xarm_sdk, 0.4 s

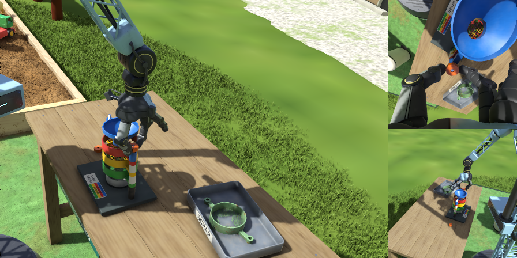R 485 361 986, 0 0 -100, -6 100 0, 28, tips 0 -27 176, 30 125 157, 0 24 178, -30 124 157. Base. Camera 1096 -392 1652, -41 75 -52, 83 54 12
arm.set_servo_cartesian([484.6, 361.3, 986.0, -179.9, 0.2, -176.7])
arm.set_gripper_position(155)
arm.move_thumb(0.0, -26.5, 175.6)
arm.move_index(30.3, 124.6, 156.7)
arm.move_middle(0.0, 24.5, 178.0)
arm.move_ring(-30.3, 124.4, 156.7)
base.move(0.0, 0.0, 0.0)

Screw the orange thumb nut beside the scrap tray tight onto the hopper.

arm.set_servo_cartesian([484.6, 361.2, 986.1, -180.0, 0.1, -224.6])
arm.set_gripper_position(53)
arm.move_thumb(0.0, -8.4, 168.4)
arm.move_index(30.3, 115.1, 164.8)
arm.move_middle(0.0, -3.9, 166.0)
arm.move_ring(-30.3, 115.0, 164.5)
